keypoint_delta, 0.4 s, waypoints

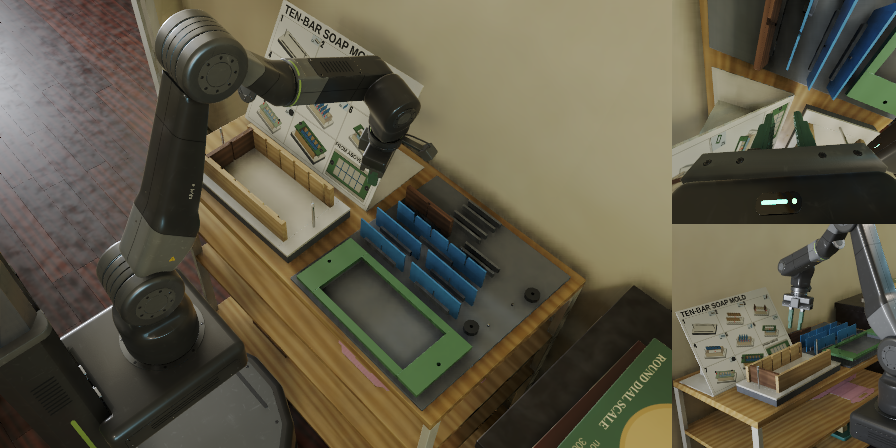R 78 982 922, -9 98 18, -41 13 -90, 27. Base. Camera 1824, 0 78 63, 100 0 0

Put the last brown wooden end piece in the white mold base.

R638534450488499503456487525
